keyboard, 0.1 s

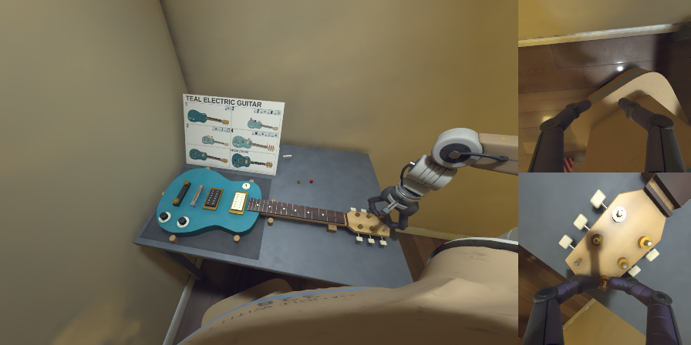R 407 544 269, 1 100 -1, -50 1 87, 10, tips 0 -14 129, 0 13 130. L -322 916 -164, 0 100 0, 22 0 98, 40, tips 0 28 146, 0 -28 147. Base. Head -20 49. Camera 1347, 0 75 66, 100 0 0

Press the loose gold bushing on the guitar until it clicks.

R> r1 x5
